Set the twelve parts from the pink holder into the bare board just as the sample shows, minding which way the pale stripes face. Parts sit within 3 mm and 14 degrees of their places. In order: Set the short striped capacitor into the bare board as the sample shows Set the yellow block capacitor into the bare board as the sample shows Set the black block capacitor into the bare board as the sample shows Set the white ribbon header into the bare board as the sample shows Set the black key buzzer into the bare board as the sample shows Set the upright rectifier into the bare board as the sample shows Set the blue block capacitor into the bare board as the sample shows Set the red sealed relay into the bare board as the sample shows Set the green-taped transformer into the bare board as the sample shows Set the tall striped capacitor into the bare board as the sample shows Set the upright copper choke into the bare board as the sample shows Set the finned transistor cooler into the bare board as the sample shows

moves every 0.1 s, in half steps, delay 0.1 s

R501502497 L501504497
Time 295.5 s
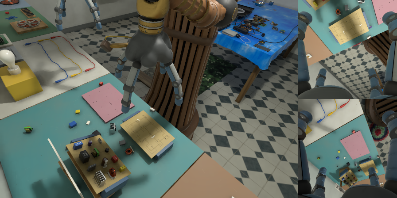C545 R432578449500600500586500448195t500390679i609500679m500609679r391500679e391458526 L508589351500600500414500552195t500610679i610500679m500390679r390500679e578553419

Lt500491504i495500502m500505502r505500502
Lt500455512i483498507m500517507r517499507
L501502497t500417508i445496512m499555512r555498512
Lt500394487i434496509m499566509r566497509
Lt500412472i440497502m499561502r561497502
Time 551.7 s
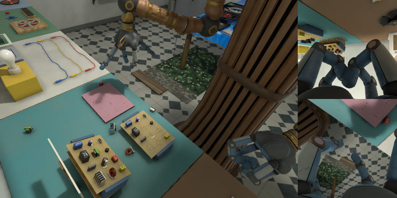C545 R487625439500600500447500585034t500473679i643500660m500527679r354500658e579583462 L575630304424563483559554440000t500504597i506496610m500487626r491504620e715552349

Li503503419m500505398r494494403
Li504505419m500503400r499494403
Li505503417m500502400r497494405
Li504504419m500500398r495494403
Li501504417m500499399r494494403
Li503503419m500505399r499494403
Li501504417m500502400r497494405
R496506501 Li506503417m500501398r495494403
R497506503 Li502504418m500500398r494494403
Li502504416m500505399r499494403
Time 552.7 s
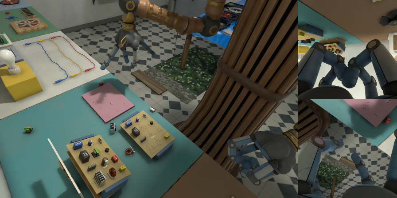C545 R487625439500600500447500585034t500473679i643500660m500527679r354500658e580583462 L575630304424563483559554440000t500504597i506496610m500487626r491504620e715552349

Li501505418m500503400r497494405
R497504499 Li505504418m500502400r495494403
R496504500500502500500t500502500i503500497m500498500 Li500504419m500500398r494494403
R478504498500516500500t500503499i502500498m500495498 Li504504417m500499399r499494403
R455504496499534498500t500501500i503500497m500499500 Li505504417m500505399r497494405
R433504494499552498500 Li505504418m500502400r495494403
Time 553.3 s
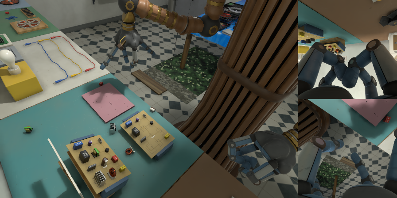C545 R486625439499600500451500587031t500475679i642500661m500525679r354500658e578583461 L575630304424563483559554440000t500504597i506495610m500487626r491504620e715552349

R417506492500564500500i503500497 Li502505416m500501398r494494403
R409510493501570502500 Li504503419m500500399r499494403
R410516494501572502500 Li506503418m500505399r497494405
R414538495500568500500i503500497 Li503504419m500502400r495494403
R420562493501562502500 Li505504418m500501398r494494403
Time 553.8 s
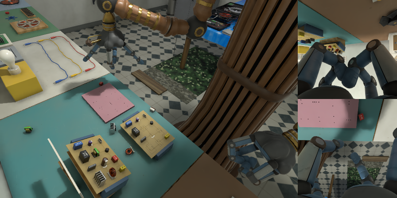C545 R464627437500600500510500599031t500475679i641500662m500525679r354500658e559583451 L575630304424563483559554440000t500504597i506496610m500487626r491504620e715552349

R435574493501552502500i503500497 Li505503417m500500398r499494403
R451572496501538502500i503500497 Li504504418m500505399r497494405
R465560499501526504500i503500497 Li502505416m500503400r495494403
R474546499500518504500i503500497 Li504503419m500502400r494494403
R485528500499510503500i504500496 Li502504417m500500398r499494403
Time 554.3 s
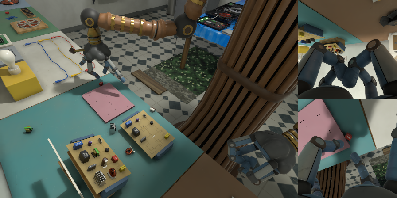C545 R448643436501600500552499585031t500475679i638500664m500525679r354500658e546580446 L575630304424563483559554440000t500504597i506495610m500487626r491504620e715552350

Li501505418m500505399r497494405
Ri506500495 Li505504418m500503400r495494403
Li500504419m500502400r494494403
R497508499 Li504504418m500500398r499494403
R496528500i505500496 Li505504417m500500399r497494405
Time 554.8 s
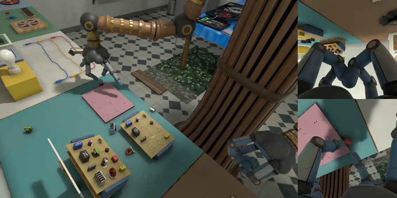C545 R447646436500600500556500583031t500475679i638500664m500525679r354500658e545580446 L575630304424563483559554440000t500504597i506495610m500487626r491504620e715552349

R496552501i505500496 Li501504417m500505399r495494403
R496554501501500502500i505500496 Li503505417m500502400r494494403
R496544500i504500496 Li504503419m500501398r499494403
R496528500i503500497 Li505503417m500500399r497494405
R496512500500500500500 Li502505419m500505399r495494403
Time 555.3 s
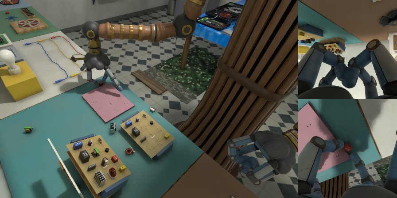C545 R447656436500600500556500583031t500475679i644500660m500525679r354500658e545580446 L575630304424563483559554440000t500504597i506495610m500487626r491504620e715552349

R497504499 Li502504417m500502400r494494403
Li503503419m500501398r499494403
Li505504418m500500398r497494405
Li505503417m500505398r495494403
Rt500505500m500495500 Li504504418m500503400r494494403
Li502505416m500502400r499494403
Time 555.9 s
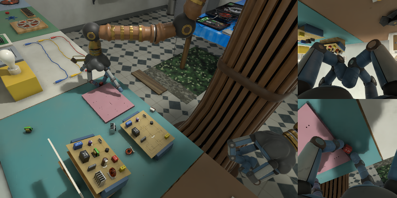C545 R447657436500600500556500583031t500475679i646500658m500525679r354500658e545580446 L575630304424563483559554440000t500505597i506495609m500487626r491504620e715552349

Rt500505500m500494500 Li504503419m500500398r497494405
Rt500505500m500494500 Li506503418m500505398r495494403
Rt500505500m500494500 Li500504419m500503400r494494403
Rt500501500m500498499 Li504503418m500502400r499494403
Rt500503498i499500501m500494496 Li505503417m500500398r497494405
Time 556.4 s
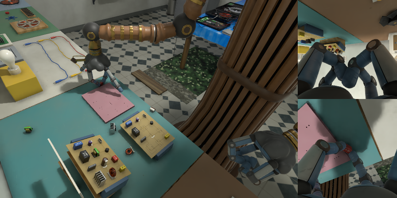C545 R447656436500600500556500583017t500482680i646500658m500519680r354500658e545580446 L575630304424563483559554440000t500504597i506495610m500487626r491504620e715552349

Rt500506496i493500506m500489494r504500503 Li502504418m500499399r495494403
Rt500509495m500487493r508500507 Li503503420m500505399r494494403
Ri492500506r508500506 Li504505419m500502400r499494403
Ri492500506r508500506 Li504504418m500501398r497494405
Ri492500506r508500506 Li504503419m500500399r495494403
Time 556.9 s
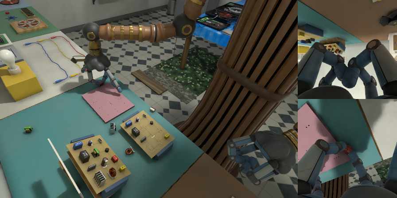C545 R447657436500600500556500583015t500482679i638500664m500517679r363500665e545580446 L575630304424563483559554440000t500504597i506495609m500487626r491504620e715552349

Ri492500505r508500505 Li505503418m500505399r494494403
Ri492500505r508500505 Li503504420m500502400r499494403
Ri492500505r508500505 Li503503419m500501398r497494405
R496502500i492500505r508500505 Li505503417m500500398r495494403
R496496500i492500504r507500504 Li500504419m500505399r494494403
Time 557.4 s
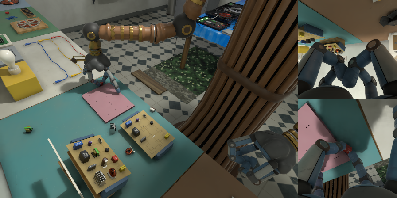C545 R447656436500600500556500583015t500482679i625500673m500517679r374500672e545580446 L575630304424563483559554440000t500505597i506496609m500487626r491504620e715552349

R500488496500494500500 Li504503418m500503400r499494403
R511482485500478500500 Li505503417m500502400r497494405
R522482474502462499500i496500501r502500501 Li502504418m500500398r495494403
R533484463502446499500 Li503503420m500499399r494494403
R538484455499434498500 Li504505419m500505399r499494403
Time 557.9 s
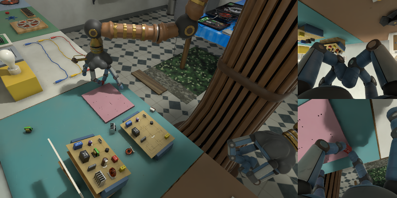C545 R451651432499600501537500593015t500482679i616500676m500517679r380500676e548580447 L575630304424563483559554440000t500505597i506495609m500487626r491504620e715552349

R542486454499428498500 Li504504418m500502400r497494405
R539486452499428498500 Li504503419m500501398r495494403
R542486454501428497500 Li505503418m500500399r494494403
R541488452501428497500 Li503504420m500505399r499494403
R544492453499430498500 Li503503419m500502400r497494405
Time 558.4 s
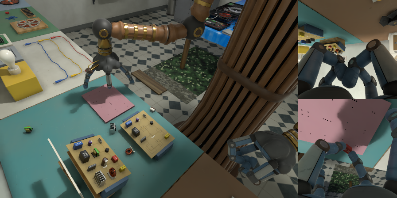C545 R463645419499600501468499595015t500482679i615500677m500517679r381500676e557582448 L575630304424563483559554440000t500505597i506495609m500487626r491504620e715552349

R541492452499430498500 Li505503417m500501398r495494403
R542496454501428497500 Li500504419m500500398r494494403
R542498454501428497500 Li504503418m500505399r499494403
R542502454499428498500m501489494r501500500 Li505503417m500503400r497494405
R541504452499428498500 Li502504418m500502400r495494403
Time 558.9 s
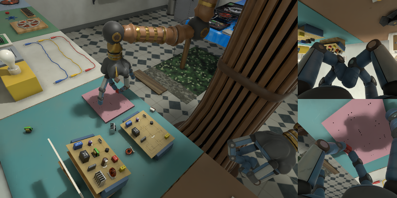C545 R476642406499600501414499551015t500482679i615500677m500517679r381500676e563583450 L575630304424563483559554440000t500505597i506496609m500487626r491504620e715552349

R541504452499430498500 Li503503420m500500398r494494403
R539504452499430498500t500509495r502500501 Li504505419m500499399r499494403
R542506454499428498500 Li504504418m500505399r497494405
R542506454501428497500 Li504503419m500502400r495494403
R542506454501428497500 Li505503418m500501398r494494403
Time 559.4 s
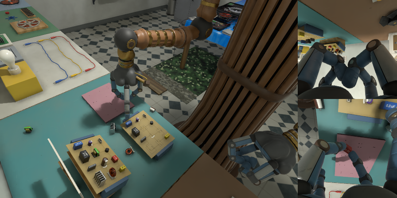C545 R489642392499600501401499484015t500483678i615500677m500517679r384500677e567583451 L575630304424563483559554440000t500505597i506495609m500487626r491504620e715552349

R542506454499428498500 Li503504420m500500399r499494403
R542506454499430498500 Li503503419m500505399r497494405
R541504452499430498500 Li505503417m500502400r495494403
R541504452499428498500 Li500504419m500501398r494494403
R542506454499428498500 Li504503418m500500398r499494403
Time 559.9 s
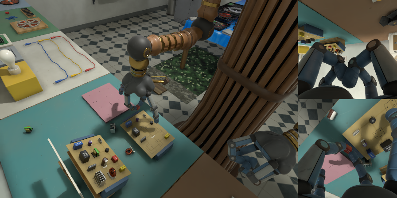C545 R502643379500600501435500424015t500483678i615500677m500517679r384500677e569583451 L575630304424563483559554440000t500505597i506495609m500487626r491504620e715552349

R544506453499430498500 Li505503417m500505399r497494405
R542506454499430498500 Li502504418m500503400r495494403
R542506454499428498500 Li502504417m500502400r494494403
R542506454499428498500 Li501505419m500500398r499494403
R540506454500430500500 Li502504417m500499399r497494405
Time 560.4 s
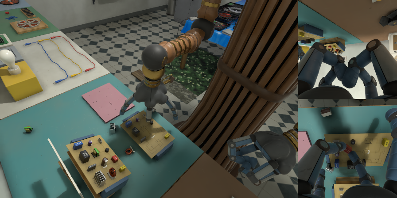C545 R514643366500600501500501400015t500483678i615500677m500517679r384500677e568583449 L575630304424563483559554440000t500505597i506495609m500487626r491504620e715552349

R539508457500436500500 Li504503420m500505399r495494403
R532510462499444498500 Li504505418m500502400r494494403
R523516472497458499500 Li502505417m500501398r499494403
R513526484497474499500 Li504503419m500500399r497494405
R506526493500488500500 Li506503418m500505399r495494403
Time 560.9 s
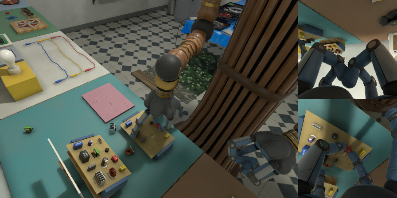C545 R524645356500600500550500413015t500483678i615500677m500517679r384500677e567583445 L575630304424563483559554440000t500504597i506495609m500487626r491504620e715552350

R499516498 Li503504419m500502400r494494403
Li505504418m500501398r499494403
Li506503417m500500398r497494405
R497504499 Li503504419m500505399r495494403
R497506499502496499500 Li505503417m500503400r494494403
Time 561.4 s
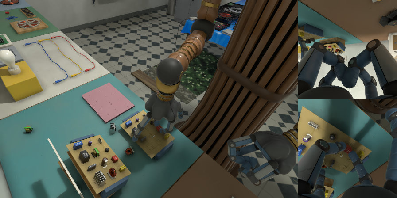C545 R525647356499600500553501415015t500483678i615500677m500517679r384500677e568583445 L575630304424563483559554440000t500505597i506495609m500487626r491504620e715552350

R500506500504490499500 Li502505419m500502400r499494403
R501506502506490500500 Li502504417m500500398r497494405
R498506501 Li505504418m500505399r495494403
R497508499 Li502505418m500503400r494494403
R497510499 Li503505417m500502400r499494403
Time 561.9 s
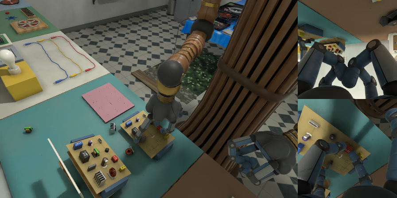C545 R525648356500600504557503418015t500483678i615500677m500517679r384500677e567583444 L575630304424563483559554440000t500505597i506495609m500487626r491504620e715552350

R497510499 Li504503419m500500398r497494405
R496510500 Li502505418m500500399r495494403
R496510500 Li504504419m500505399r494494403
Li502504417m500502400r499494403
Li506503417m500501398r497494405
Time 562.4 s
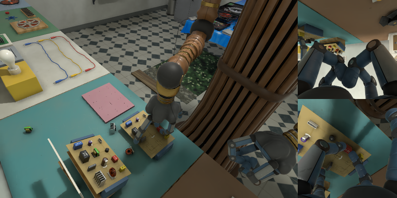C545 R525649356500600504557503418015t500483678i615500677m500517679r384500677e567583444 L575630304424563483559554440000t500505597i506495609m500487626r491504620e715552350

Li500504419m500500399r495494403
Li505503417m500505399r494494403
Rt500505497m501494497 Li504504419m500502400r499494403
Rt500501500m500499500 Li501504417m500501398r497494405
Rt500499500m500501500 Li502504417m500500398r495494403
Rt500498500m500501500 Li502504418m500505399r494494403
Rt500498499m500502499 Lt500504564i503503420m500503400r499494403
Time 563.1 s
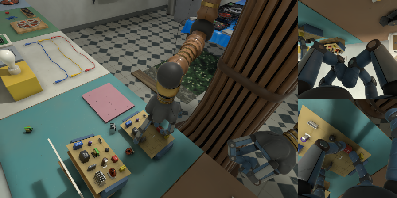C545 R525649356500600504557503418018t500481679i615500677m500519679r384500677e567583444 L575630304424563483559554440000t500505597i506495609m500487626r491504620e715552350

Rt500497499m500502499 Lt500504565i504505419m500502400r497494405
Rt500497500i504500498m500504500r496500498 Lm500500398r495494403
Ri515500493r483500491 Li504503419m500505399r494494403
R497496499i523500487r478500486 Li505503418m500503400r499494403
R497480499i519500488r480500486 Li503504420m500502400r497494405
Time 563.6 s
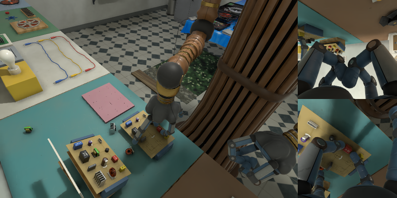C545 R525649356500600504557503418026t500478678i625500672m500523679r373500672e567583444 L575630304424563483559554440000t500505597i506495609m500487626r491504620e715552350

R497470499i514500489r487500490 Li503503419m500500398r495494403
R498474501i509500493r491500493 Li505503417m500499399r494494403
R496482500i506500495 Li500504419m500505399r499494403
Ri504500497 Li504503418m500502400r497494405
R497502499r499500499 Li505503417m500501398r495494403
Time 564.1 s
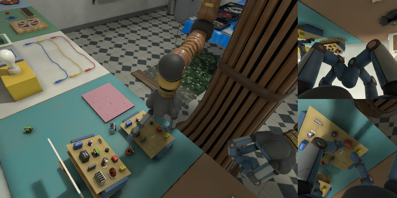C545 R525642356499600504557503418027t500477679i644500659m500523679r355500658e567583444 L575630304424563483559554440000t500505597i506495609m500487626r491504620e715552349

Lt500504564i502504418m500500399r494494403
Li502504417m500505399r499494403
R496492500 Lt500504565i501505419m500502400r497494405
R496464500 Li502504417m500501398r495494403
R496448500 Lt500504564i504503420m500500398r494494403
R497452499 Li505505419m500505399r499494403
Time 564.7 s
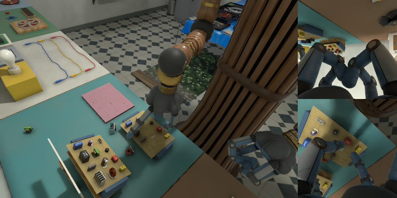C545 R525636356499600503557503418027t500477679i646500657m500523679r354500658e566583443 L575630304424563483559555440000t500505597i506495609m500487626r491504620e715552349

R497468499 Li502505417m500503400r497494405
R497488499 Li504503419m500502400r495494403
Li506503418m500500398r494494403
Lt500504565i503504419m500505399r499494403
Lt500504564i505504418m500503400r497494405
Li506503417m500502400r495494403 B502498503
